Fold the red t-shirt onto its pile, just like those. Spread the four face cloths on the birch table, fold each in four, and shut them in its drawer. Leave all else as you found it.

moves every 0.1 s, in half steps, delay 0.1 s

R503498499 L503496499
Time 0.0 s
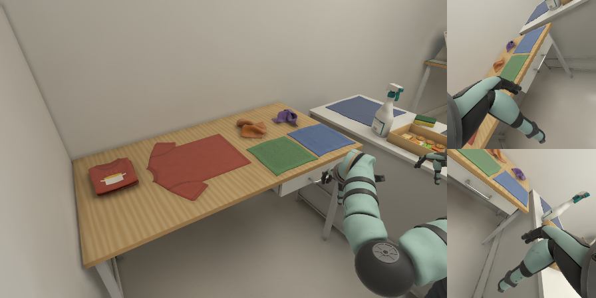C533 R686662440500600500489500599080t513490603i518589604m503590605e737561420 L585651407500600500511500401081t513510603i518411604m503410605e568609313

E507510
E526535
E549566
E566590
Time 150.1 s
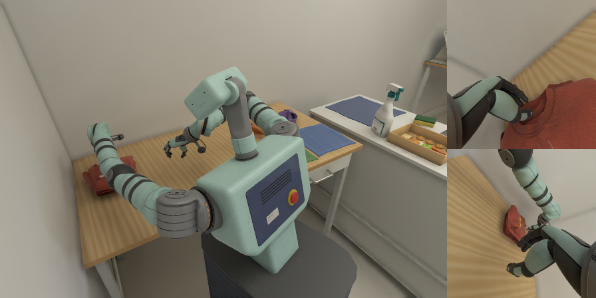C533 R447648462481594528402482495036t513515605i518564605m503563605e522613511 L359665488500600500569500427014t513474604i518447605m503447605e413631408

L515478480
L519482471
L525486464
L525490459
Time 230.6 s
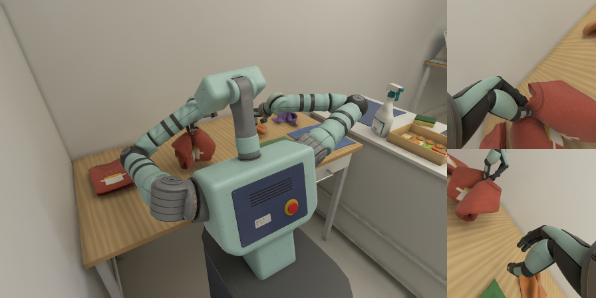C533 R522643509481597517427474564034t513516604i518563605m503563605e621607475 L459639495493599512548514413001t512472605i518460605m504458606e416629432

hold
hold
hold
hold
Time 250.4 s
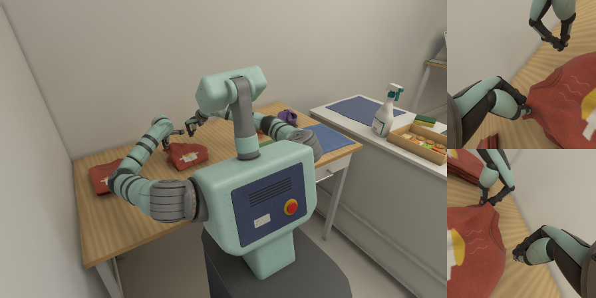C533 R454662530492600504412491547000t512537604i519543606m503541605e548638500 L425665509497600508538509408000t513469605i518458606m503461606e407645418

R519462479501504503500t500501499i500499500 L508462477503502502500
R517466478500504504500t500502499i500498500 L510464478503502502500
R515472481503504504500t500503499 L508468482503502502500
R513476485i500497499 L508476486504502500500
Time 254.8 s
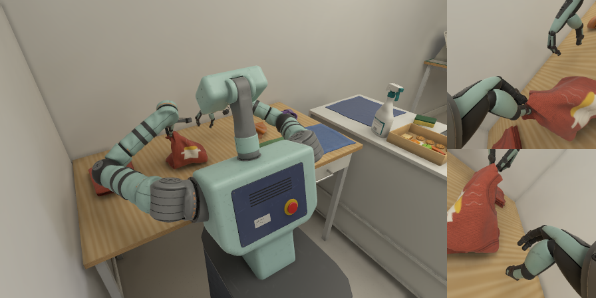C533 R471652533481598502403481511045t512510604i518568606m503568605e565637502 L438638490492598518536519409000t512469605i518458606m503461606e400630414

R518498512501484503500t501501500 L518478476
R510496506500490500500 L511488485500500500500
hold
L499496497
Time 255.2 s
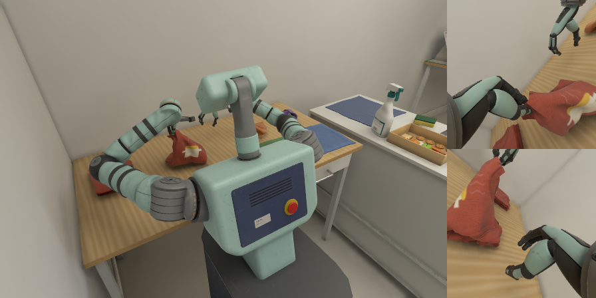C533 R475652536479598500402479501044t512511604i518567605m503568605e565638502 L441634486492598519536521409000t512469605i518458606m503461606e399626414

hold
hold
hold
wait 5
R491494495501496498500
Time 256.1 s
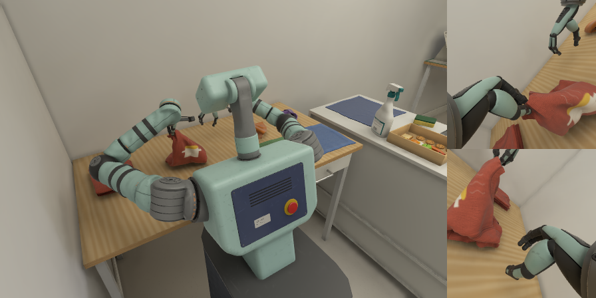C533 R475652536480598500402480501044t513511604i518567605m503568605e565638502 L440634486492598519536520409000t512469605i518458606m503461606e399626414

R479490493500490496500
R468484491499488493500
R462484490500486491500
R461484492503484490500
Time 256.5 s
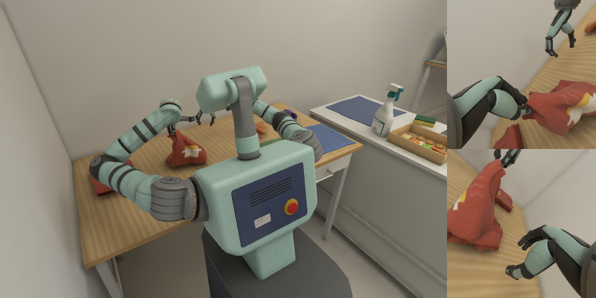C533 R470650535483598499402483495044t513511604i518567605m503568605e559635502 L441634486492598519536520409000t512469605i518458606m503461606e399626414

R462482490503484490500
R468484491502486492500
R474486493501490494500
R487492495
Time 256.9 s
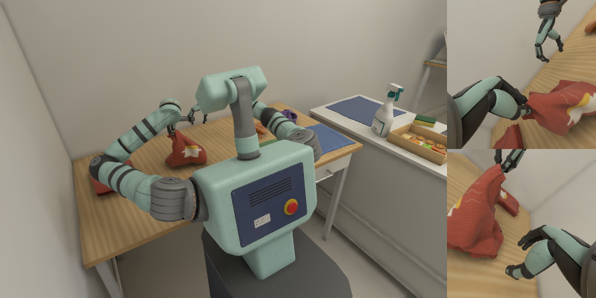C533 R462647534490599498402490483044t513511604i518567605m503568605e546629501 L440634486492598519536520409000t512469605i518458606m503461606e399626414

R497494496
R502496497502500501500
hold
R502498497t500497500i500503500m500503500
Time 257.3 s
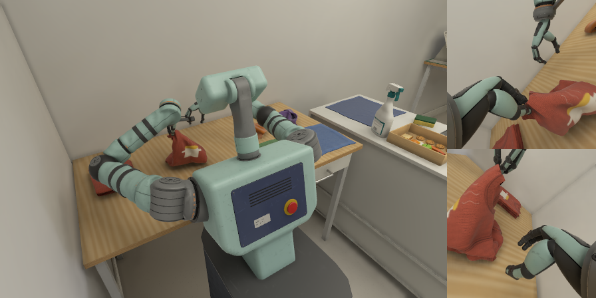C533 R460647533492600498402491481044t513511604i518567605m503568605e543627501 L440634486492598519536520409000t512469605i518458606m503461606e399626414

R496506491501500498500t500494500i500506500m500506500
R490516485500500496500
R486526481501500494500
R483532477501500494500
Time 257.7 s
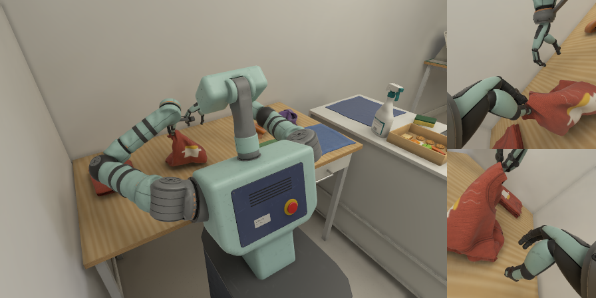C533 R459649532493600499402493481053t513507604i518572605m503573605e542628501 L440634486492598519536520409000t512469605i518458606m503461606e399626414

R484534475501500494500
R486536476501498494500
R488542480
R493544484502500497500
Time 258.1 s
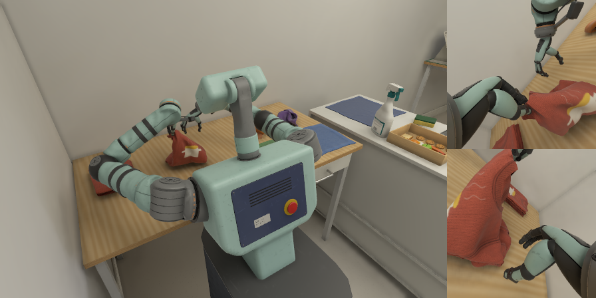C533 R455657527498600500402498480055t512505604i518573605m503574605e540632499 L440634486492598519536520409000t512469605i518458606m503461606e399626414

R497542489
R499542490
R500542491
R504540493
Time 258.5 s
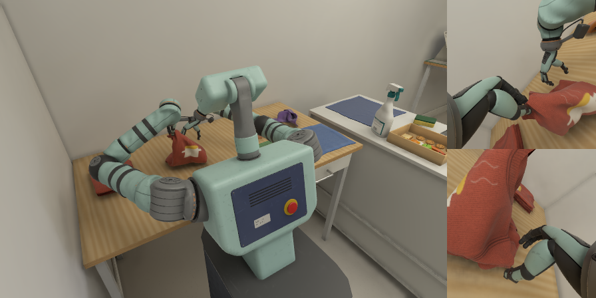C533 R454668525500600500402500480055t512505604i518573605m503574605e539637498 L440634486492598519536520409000t512469605i518458606m503461606e399626414

R503532495
R502526497
R502512497
R502502497
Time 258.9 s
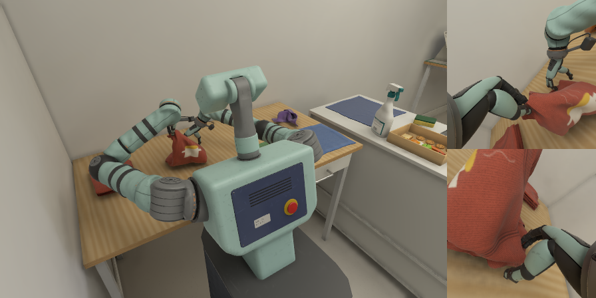C533 R454676524500600500402500480055t512505604i518573605m503574605e540642497 L440634486492598519536520409000t512469605i518458606m503461606e399626414

hold
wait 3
Rt500504500i500497500m500498500
Rt500507500i500494500m500495500
Ri500494500
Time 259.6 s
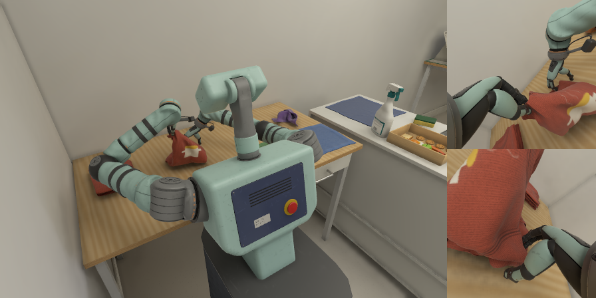C533 R454677524500600500402500480053t513507604i518572605m503573605e540642497 L440634486492598519536520409000t512469605i518458606m503461606e399626414

Rt500506500i500494500m500495500
Rt500504500i500495500m500495500
Rt500504500i500495500m500495500
Rt500503500i500495500m500495500
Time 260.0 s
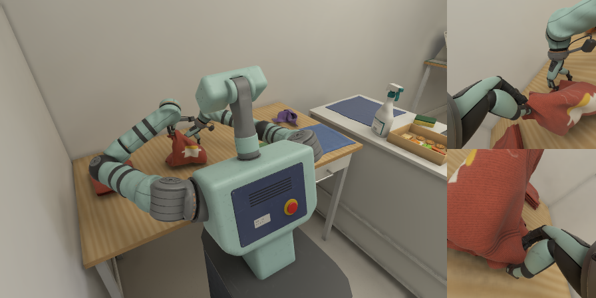C533 R454677524500600500402500480040t513513604i518565605m503567605e540642497 L440634486492598519536520409000t512469605i518458606m503461606e399626414

Rt500504500i500496500m500495500
Ri500496500m500495500
Rt500504500i500496500m500495500
Rt500504500i500496500m500495500
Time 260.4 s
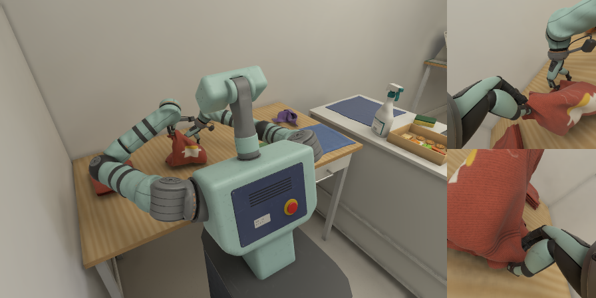C533 R454677524500600500402500480031t513517604i518560605m503561605e540642497 L440634486492598519536520409000t512469605i518458606m503461606e399626414

Rt500504500i500496500m500495500
Rt500504500i500496500m500495500
Rt500504500i500496500m500495500
Rt500504500i500496500m500495500
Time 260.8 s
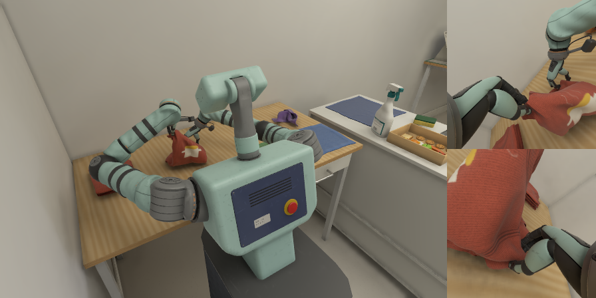C533 R454677524500600500402500480021t513521604i518555605m503555605e540642497 L440634486492598519536520409000t512469605i518458606m503461606e399626414

Rt500504500i500496500m500495500
Rt500504500i500496500m500495500
Rt500504500i500496500m500494500
Rt500504500i500495500m500494500
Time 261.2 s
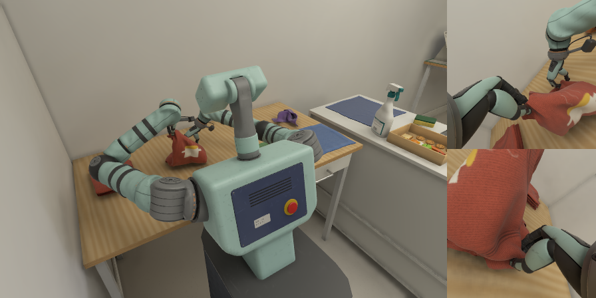C533 R454677524500600500402500480012t513525604i518551605m503549606e540642497 L440634486492598519536520409000t512469605i518458606m503461606e399626414

Rt500505500i500495500m500494500
Rt500505500i500495500m500494500
Rt500505500i500495500m500494499
Rt500505500i500495500m500494500
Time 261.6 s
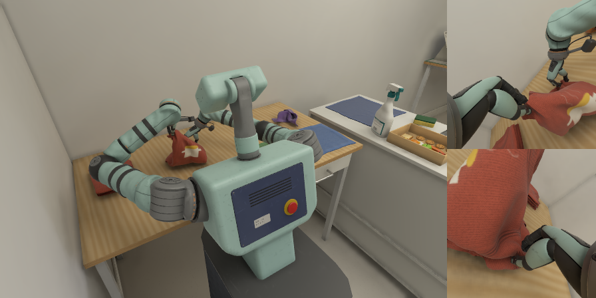C533 R454677524500600500402500480001t513530605i518546606m503543606e540642497 L440634486492598519536520409000t512469605i518458606m503461606e399626414

Rt500506500i500494499
Ri500493498m500496499
Rt501516495i499489496m501493496
Rt503530487i497481491m502489493
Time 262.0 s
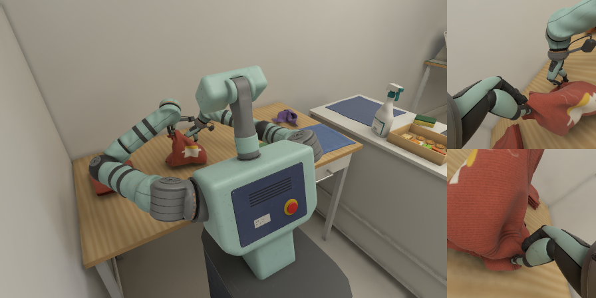C533 R454677524500600500402500480000t513529606i518543606m503541607e540642497 L440634486492598519536520409000t512469605i518458606m503461606e399626414

Rt505539478i496475486m502486491
hold
hold
hold
hold
